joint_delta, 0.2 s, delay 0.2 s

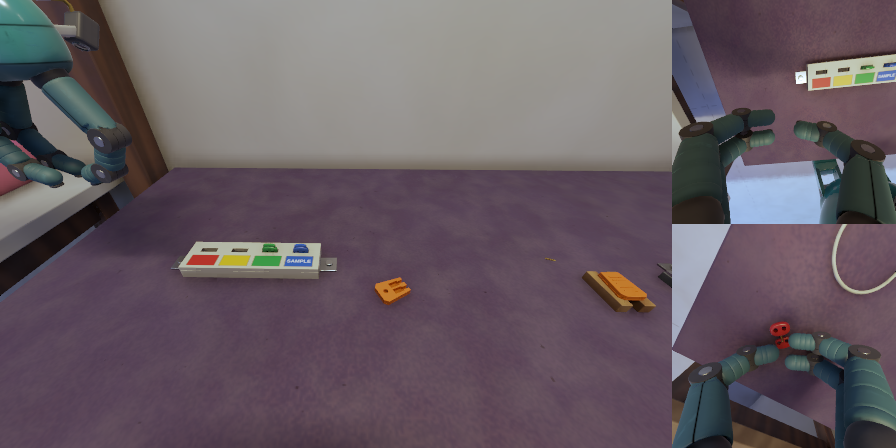R joints 16 99 -48 70 -60 55 110, 276 -690 2, 2 5 -100, 76 64 4, 7, tips 0 -14 130, 12 13 132, -12 8 129. L joints 86 74 -77 115 -87 80 -40, 415 240 132, -1 0 -100, -18 -98 0, 18, tips 0 18 130, 12 -17 131, -12 -17 130. Torso joints 475. Base. Head 0 36. Camera 195 0 242, 81 0 -59, 0 -100 0

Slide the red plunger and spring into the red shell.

R488511498518509486503493t500503498i500495498m500500500 L500500500500500500500501t500501500i500500500m500500500 B500500500 E500499
